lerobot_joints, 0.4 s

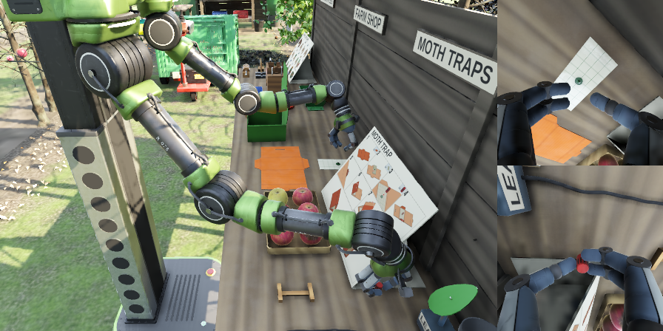R joints 24 34 65 27 -68 146, 684 -424 47, -2 11 -99, -99 -16 0, 9, tips 0 -13 130, 12 10 131, -12 15 131. L joints 7 40 57 38 -79 114, 738 228 71, 2 -3 -100, 53 -84 4, 26, tips 0 22 129, 12 -21 131, -12 -21 131. Torso joints 626. Base. Camera 393 -934 732, -3 85 -53, 100 1 -3
{"right_j1.pos": 24.2, "right_j2.pos": 34.0, "right_j3.pos": 64.6, "right_j4.pos": 27.4, "right_j5.pos": -67.9, "right_j6.pos": 145.7, "right_grip.pos": 7, "right_thumb_x.pos": 0.0, "right_thumb_y.pos": -13.4, "right_thumb_z.pos": 129.8, "right_index_x.pos": 11.5, "right_index_y.pos": 10.0, "right_index_z.pos": 130.7, "right_middle_x.pos": -11.5, "right_middle_y.pos": 15.4, "right_middle_z.pos": 130.7, "left_j1.pos": 6.9, "left_j2.pos": 40.3, "left_j3.pos": 57.3, "left_j4.pos": 38.2, "left_j5.pos": -79.0, "left_j6.pos": 114.1, "left_grip.pos": 20, "left_thumb_x.pos": 0.0, "left_thumb_y.pos": 22.0, "left_thumb_z.pos": 129.4, "left_index_x.pos": 11.5, "left_index_y.pos": -21.0, "left_index_z.pos": 130.6, "left_middle_x.pos": -11.5, "left_middle_y.pos": -21.0, "left_middle_z.pos": 130.5, "t1.pos": 626.1, "forward.pos": 0.0, "left.pos": 0.0, "turn_left.pos": 0.0}

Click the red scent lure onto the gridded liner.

{"right_j1.pos": 27.7, "right_j2.pos": 24.7, "right_j3.pos": 88.4, "right_j4.pos": 32.7, "right_j5.pos": -88.8, "right_j6.pos": 140.0, "right_grip.pos": 4, "right_thumb_x.pos": 0.0, "right_thumb_y.pos": -10.2, "right_thumb_z.pos": 128.2, "right_index_x.pos": 11.5, "right_index_y.pos": 6.3, "right_index_z.pos": 130.1, "right_middle_x.pos": -11.5, "right_middle_y.pos": 13.5, "right_middle_z.pos": 130.0, "left_j1.pos": 6.9, "left_j2.pos": 40.3, "left_j3.pos": 57.3, "left_j4.pos": 38.2, "left_j5.pos": -78.8, "left_j6.pos": 114.0, "left_grip.pos": 20, "left_thumb_x.pos": 0.0, "left_thumb_y.pos": 21.8, "left_thumb_z.pos": 130.0, "left_index_x.pos": 11.5, "left_index_y.pos": -20.5, "left_index_z.pos": 130.8, "left_middle_x.pos": -11.5, "left_middle_y.pos": -21.1, "left_middle_z.pos": 130.4, "t1.pos": 626.2, "forward.pos": -0.2, "left.pos": 0.2, "turn_left.pos": 0.0}
